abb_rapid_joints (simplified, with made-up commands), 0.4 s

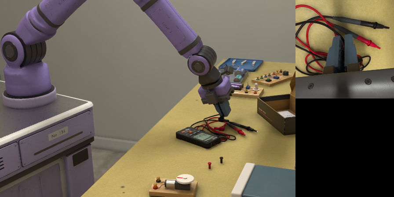R joints 84 48 15 96 4 18 -87, 474 -741 58, 29 -25 -92, 10 -95 29, 5. Camera -818 -1468 613, 74 59 -32, 61 -79 -5
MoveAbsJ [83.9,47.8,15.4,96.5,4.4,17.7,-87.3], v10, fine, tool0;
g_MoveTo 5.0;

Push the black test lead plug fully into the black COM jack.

MoveAbsJ [82.8,41.0,12.5,110.9,6.7,8.0,-82.0], v200, fine, tool0;
g_MoveTo 0.0;
